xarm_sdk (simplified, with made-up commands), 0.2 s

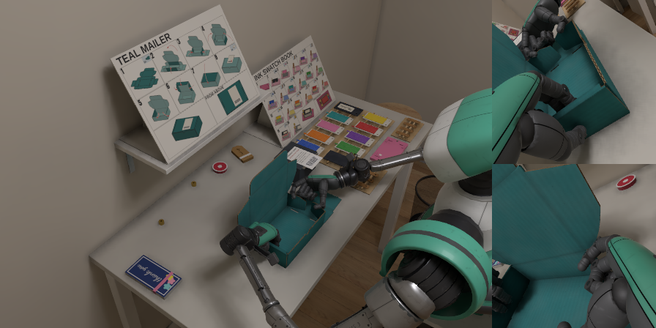R 489 -81 65, -1 94 -35, 100 0 -4, 46, tips 12 3 112, 14 83 114, 6 44 74, -10 40 66, -21 39 60. L 476 122 36, 3 -19 -98, 0 98 -19, 6, tips 16 -40 122, 23 -61 124, 6 -61 125, -11 -45 58, -22 -42 51. Base. Camera -14 855 1112, 47 -60 -64, -80 -60 -1
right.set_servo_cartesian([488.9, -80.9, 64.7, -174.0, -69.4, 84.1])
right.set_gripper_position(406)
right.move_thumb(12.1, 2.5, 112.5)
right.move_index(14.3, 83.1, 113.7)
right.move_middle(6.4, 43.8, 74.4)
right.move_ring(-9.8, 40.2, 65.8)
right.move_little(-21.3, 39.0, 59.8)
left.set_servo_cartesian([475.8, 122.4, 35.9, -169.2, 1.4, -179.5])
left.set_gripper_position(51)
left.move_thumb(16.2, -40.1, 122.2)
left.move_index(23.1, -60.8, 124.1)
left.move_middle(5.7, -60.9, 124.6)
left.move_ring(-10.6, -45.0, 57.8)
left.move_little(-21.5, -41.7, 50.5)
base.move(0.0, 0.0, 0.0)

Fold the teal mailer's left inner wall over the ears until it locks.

right.set_servo_cartesian([488.1, -79.9, 59.3, -172.7, -69.6, 83.0])
right.set_gripper_position(417)
right.move_thumb(11.8, 1.4, 112.5)
right.move_index(11.3, 83.4, 113.4)
right.move_middle(6.4, 43.8, 74.5)
right.move_ring(-9.6, 40.3, 64.9)
right.move_little(-21.0, 39.0, 59.9)
left.set_servo_cartesian([473.0, 119.8, 32.4, -171.5, 0.3, -179.0])
left.set_gripper_position(69)
left.move_thumb(16.4, -39.7, 122.2)
left.move_index(23.1, -62.8, 124.1)
left.move_middle(5.7, -62.9, 124.6)
left.move_ring(-10.6, -45.0, 58.8)
left.move_little(-21.1, -41.4, 50.8)
base.move(0.2, 0.0, 0.0)
